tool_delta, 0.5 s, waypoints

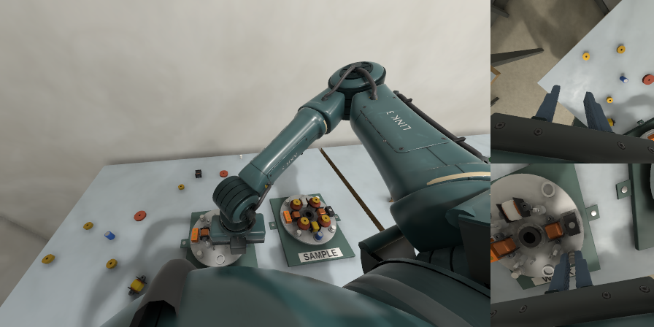R -15 439 164, 0 100 0, 100 0 4, 10. L -525 319 94, 0 100 0, 75 0 66, 40. Base. Camera 1299, 0 68 74, 100 0 0

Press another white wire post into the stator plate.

R503499501501500500490 L500500500 B500500500
